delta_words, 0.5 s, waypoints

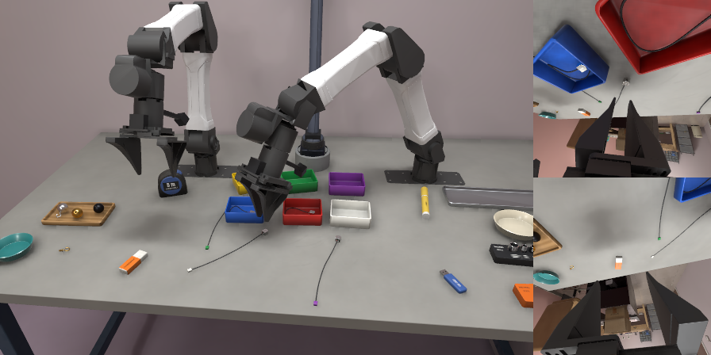R -247 407 736, -9 90 -42, 98 1 -18, 75. L -22 510 711, -40 84 -36, 68 1 -73, 22. Camera 1361, -2 51 86, 100 3 0

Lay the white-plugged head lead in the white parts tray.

R right 0 tipaway 1 L right 8 down 38 away 2 tipaway 1 ccw 2 tipright 1 close 1
